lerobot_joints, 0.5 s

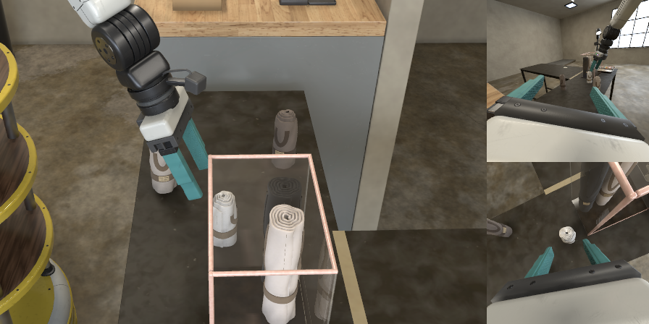R joints -11 38 -34 106 40 19 142, 670 -305 135, 38 -8 -92, -20 -98 0, 70. L joints 47 38 6 123 80 78 -3, 547 220 238, 59 -81 -7, -78 -55 -29, 110. Camera 694 -1105 770, 5 80 -60, 100 -5 2
{"right_j1.pos": -11.0, "right_j2.pos": 38.3, "right_j3.pos": -33.7, "right_j4.pos": 106.3, "right_j5.pos": 40.5, "right_j6.pos": 18.7, "right_j7.pos": 141.5, "right_grip.pos": 64, "left_j1.pos": 47.4, "left_j2.pos": 38.2, "left_j3.pos": 6.0, "left_j4.pos": 123.2, "left_j5.pos": 79.6, "left_j6.pos": 77.6, "left_j7.pos": -3.4, "left_grip.pos": 100}

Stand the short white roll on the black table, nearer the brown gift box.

{"right_j1.pos": -14.4, "right_j2.pos": 49.6, "right_j3.pos": -38.0, "right_j4.pos": 99.9, "right_j5.pos": 47.1, "right_j6.pos": 15.3, "right_j7.pos": 154.9, "right_grip.pos": 64, "left_j1.pos": 47.4, "left_j2.pos": 38.3, "left_j3.pos": 6.0, "left_j4.pos": 123.2, "left_j5.pos": 79.6, "left_j6.pos": 77.6, "left_j7.pos": -3.4, "left_grip.pos": 100}
